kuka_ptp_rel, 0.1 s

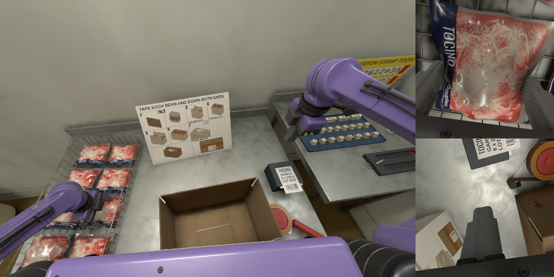R joints 106 75 90 124 -34 -125 3, 402 -289 327, 0 0 -100, -100 0 0, 0. L joints 115 109 30 125 -96 -79 -45, 291 417 32, 0 0 -100, 100 -6 0, 94. Torso joints 827. Base. Head -4 54. Camera 122 -6 733, 59 -4 -81, -7 -100 0

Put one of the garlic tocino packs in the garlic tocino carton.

R: PTP_REL {A1 0.00, A2 -0.26, A3 -0.03, A4 -0.16, A5 0.01, A6 -0.02, A7 0.11}
L: PTP_REL {A1 0.40, A2 -0.27, A3 -0.62, A4 -0.33, A5 -0.12, A6 0.37, A7 -0.15}
